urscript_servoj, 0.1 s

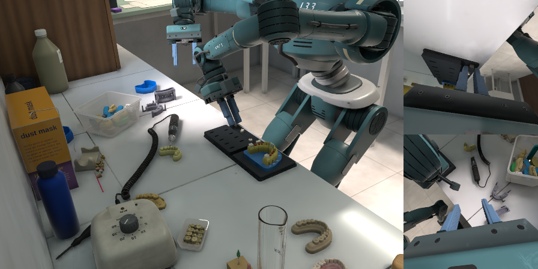R joints 78 76 -68 131 -82 61 -5, 396 -181 142, 32 54 -77, 86 -51 0, 50. L joints 104 -1 -116 94 106 -98 3, 371 58 25, -6 57 -82, -100 -9 0, 14. Torso joints 264. Base. Camera 895 838 515, -41 -77 -49, -87 50 -6
servoj([1.3679, 1.3221, -1.1790, 2.2865, -1.4294, 1.0669, -0.0832]) # right
rq_move(140) # right
servoj([1.8145, -0.0098, -2.0320, 1.6357, 1.8444, -1.7182, 0.0445]) # left
rq_move(223) # left
set_torso([0.264])
set_base([0.000, 0.000, 0.0000])

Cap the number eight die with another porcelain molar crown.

servoj([1.8043, -0.0037, -2.0412, 1.6416, 1.8317, -1.7084, 0.0473]) # left
